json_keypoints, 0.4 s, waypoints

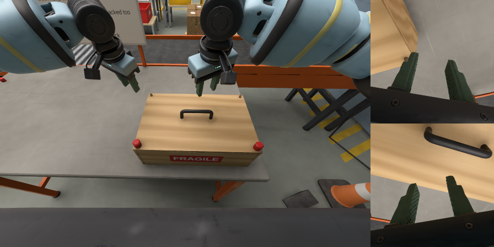R 534 -66 212, 22 0 -98, -44 89 -10, 40. L 584 192 188, 22 -1 -98, 52 85 11, 41. Base. Head 0 53. Camera 196 0 479, 60 0 -80, 0 -100 0
{"right": {"points": [507.9, -65.4, 328.9, 547.6, -92.6, 214.9, 520.8, -38.8, 208.7]}, "left": {"points": [557.5, 193.6, 305.0, 599.9, 217.9, 191.4, 568.3, 166.8, 184.7]}, "base": [0.0, 0.0, 0.000], "head": [0.001, 0.925]}

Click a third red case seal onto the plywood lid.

{"right": {"points": [547.2, -11.9, 316.6, 589.5, -41.4, 204.1, 577.3, 17.7, 200.3]}, "left": {"points": [606.5, 212.6, 274.2, 651.2, 239.4, 162.0, 632.3, 182.1, 157.1]}}
